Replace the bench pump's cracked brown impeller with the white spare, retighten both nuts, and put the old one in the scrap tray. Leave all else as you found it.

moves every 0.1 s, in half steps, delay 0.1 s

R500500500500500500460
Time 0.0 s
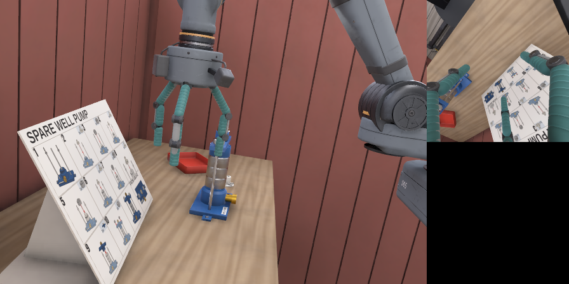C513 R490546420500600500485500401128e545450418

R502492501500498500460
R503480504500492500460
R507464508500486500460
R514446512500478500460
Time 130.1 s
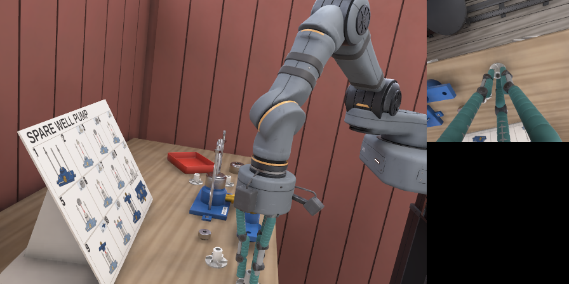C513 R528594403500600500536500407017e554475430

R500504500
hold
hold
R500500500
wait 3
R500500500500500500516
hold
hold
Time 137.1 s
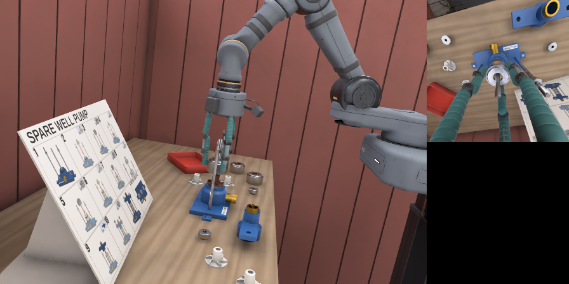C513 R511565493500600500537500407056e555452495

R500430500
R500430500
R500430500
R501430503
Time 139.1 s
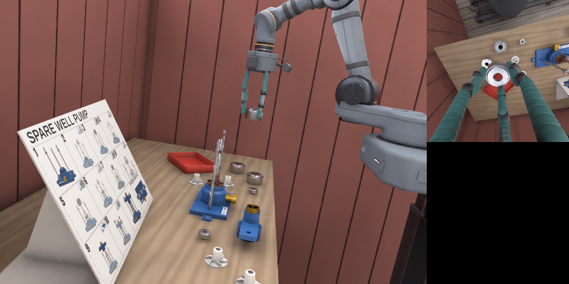C513 R541541567500600499537499407056e584445533

R537534591
R535542590
R534554583
R529564575
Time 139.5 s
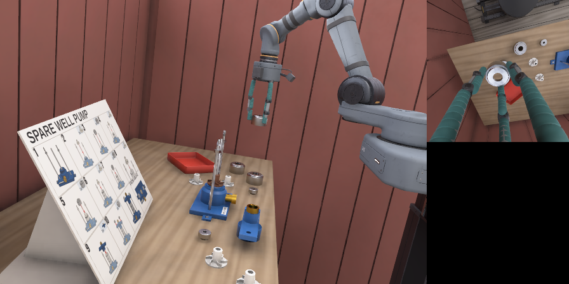C513 R549551587500600499537499407056e584450548

R525576562
R519586550
R512596533
R505598516
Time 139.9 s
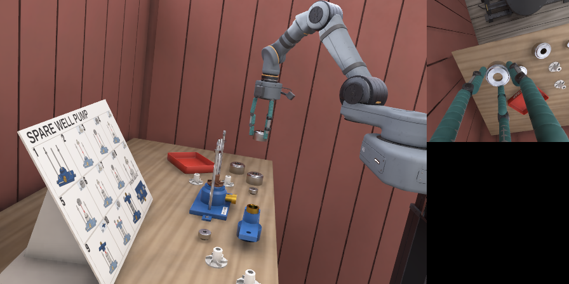C513 R554570598500600499537499407056e581460561

R502592505502502501500
R500582500
R499560497
R499536497
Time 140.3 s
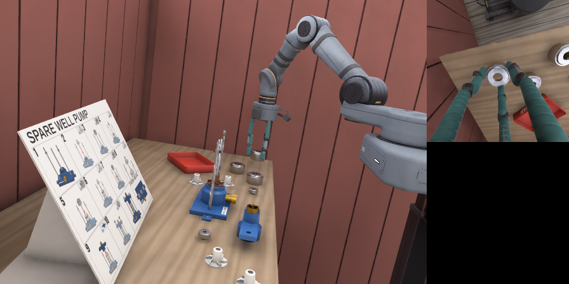C513 R555588599500600500536500407056e577469568

R499514497
hold
hold
R498500499
R498502499
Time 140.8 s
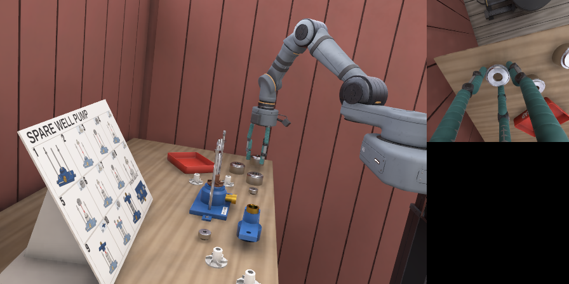C513 R554590599500600500536500407056e576470568

R500514500
R500526500
R500524500
R500512500
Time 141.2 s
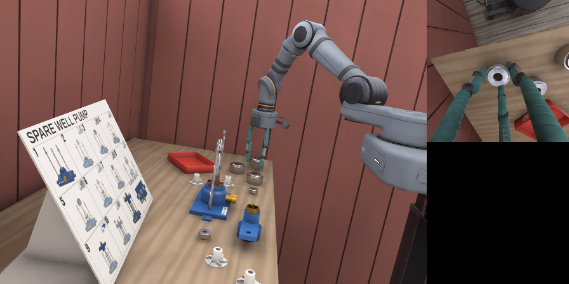C513 R554594599500600500536500407056e575473570

R500504500
hold
hold
R500502500500500500515
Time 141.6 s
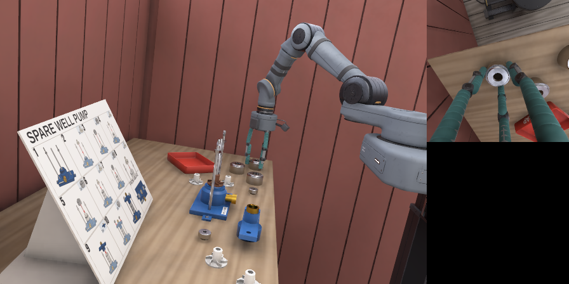C513 R554595599500600500536500407056e575474570

hold
hold
hold
R500500500
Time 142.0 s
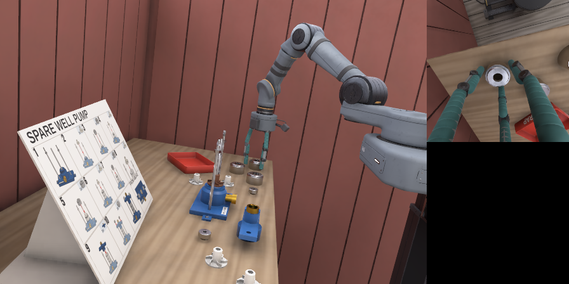C513 R554595599500600500536500407072e575474570

hold
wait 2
R500484500
R500466500
R501444498
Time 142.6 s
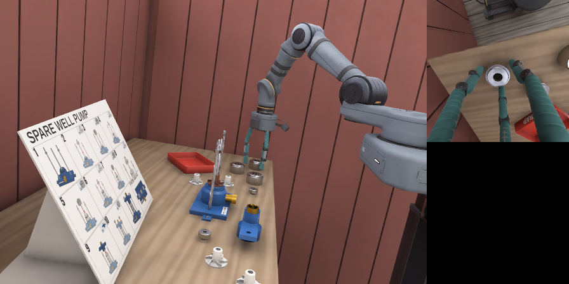C513 R554593599500600500536500407072e576471569

R501424498
R498406495
R497398489
R490402475
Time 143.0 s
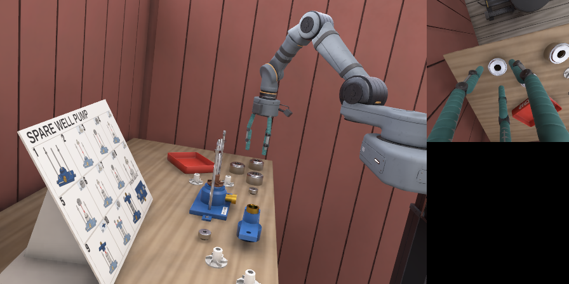C513 R554575598500600500536500407072e581460561

R484408461
R477416443
R470426431498500499463
R467440420
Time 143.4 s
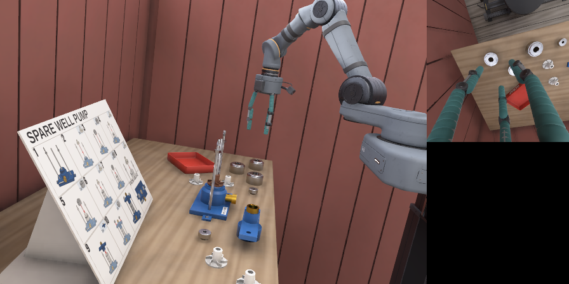C513 R550555588499600501536501407072e584450547

R465452415
R463460409
R462468407
R461476404
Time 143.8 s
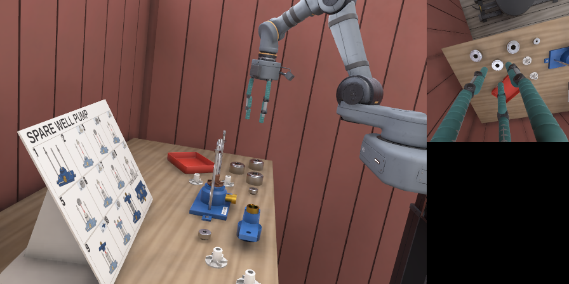C513 R542544569499600500536501407043e583445533

R460480403
R460486403
R461490404
R461492401
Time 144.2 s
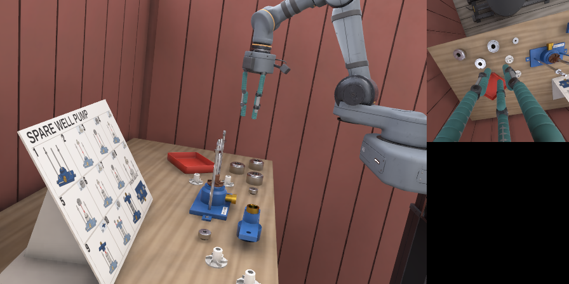C513 R533540548500600500536500407035e581443521

R461494401
R460498403
R461500401500498500500
R461500401
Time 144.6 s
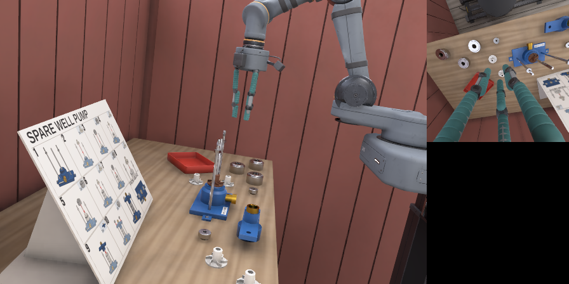C513 R524539526500600500536500407035e576443510

R461500401
R459500400
R460504406
R467526420
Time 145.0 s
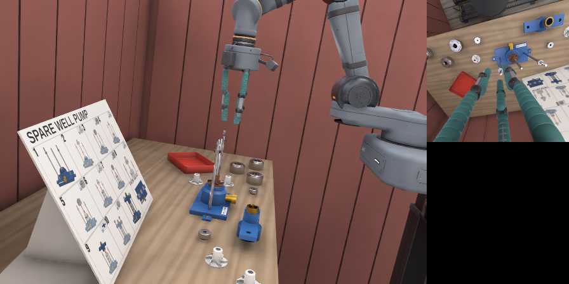C513 R515539504500600501537500407035e569444499

R474550437
R486564466
R496570491
R501572503
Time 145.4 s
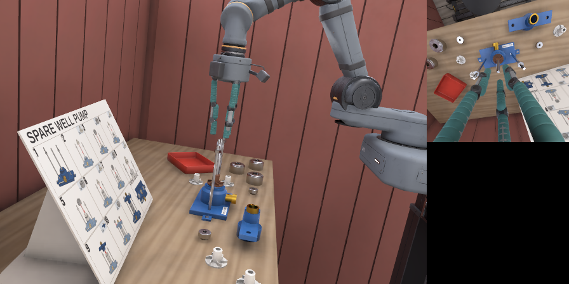C513 R511551493501600501537500407035e561448494

R501572503
R499574502
R499570502
R501560503
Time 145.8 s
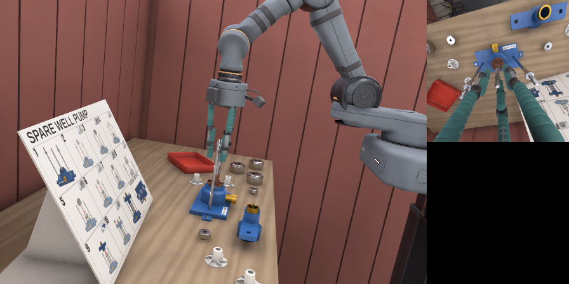C513 R511567493500600500537500407035e552454494

R501546503
R502534501
R500524500
hold
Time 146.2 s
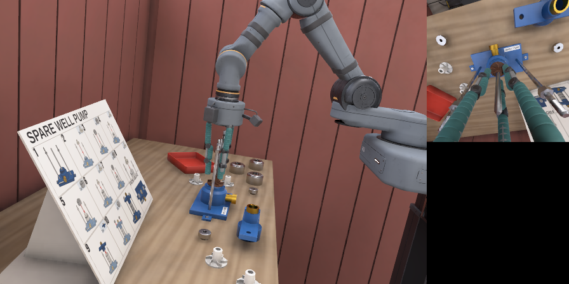C513 R511577493500600500537500407035e548457494

hold
R500500500
R500500500500500500478
hold
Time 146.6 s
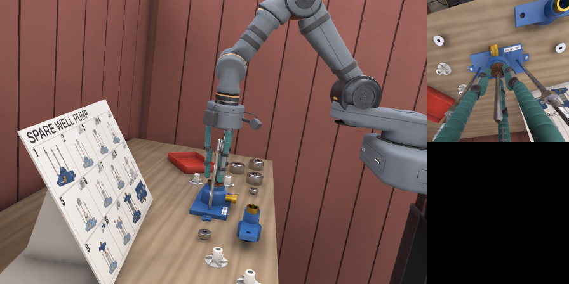C513 R511578493500600500537500407035e548458494

R500500500
hold
hold
hold
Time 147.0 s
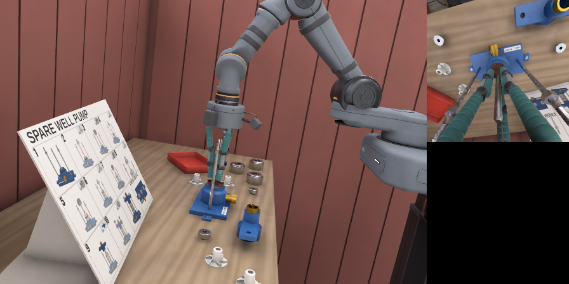C513 R511578493500600500537500407018e548458494

hold
hold
R500486500
R500468500
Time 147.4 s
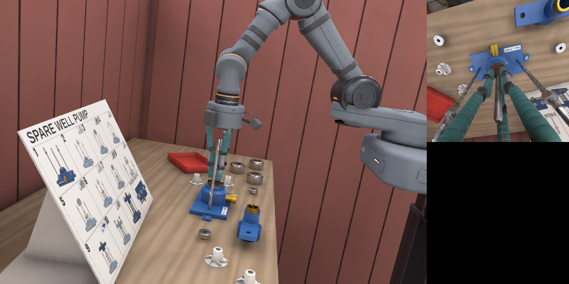C513 R511577493500600500537500407017e548457494

R500450500
R500438500
R500432500
R500432500
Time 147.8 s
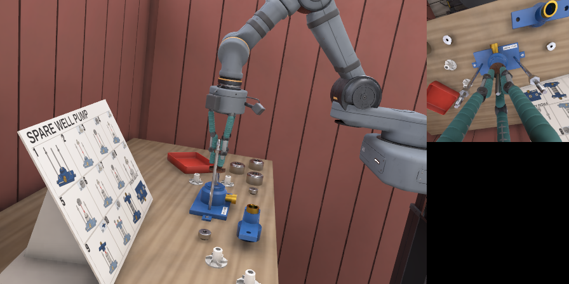C513 R511564493499600500537500407017e556451495

R500432500
R500432500
R500432500
R500434504
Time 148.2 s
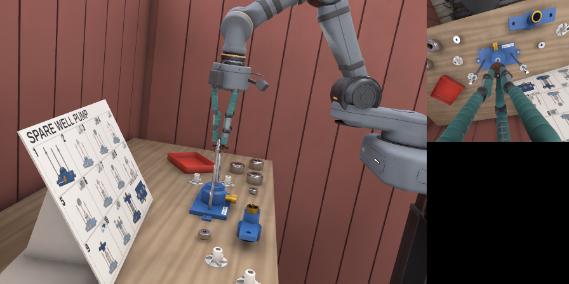C513 R511548493499600500537500407017e563447495

R495434522
R491438549
R487462579
R482488601
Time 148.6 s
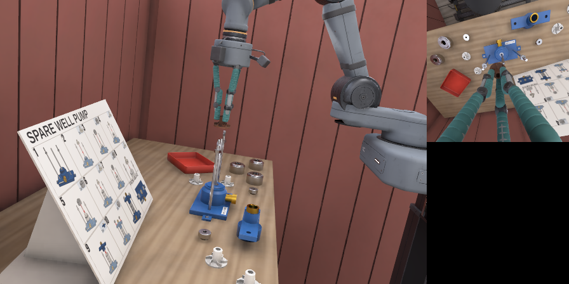C513 R509536503500600500537500407017e566446500

R480506609
R482510610
R483512608
R484516606
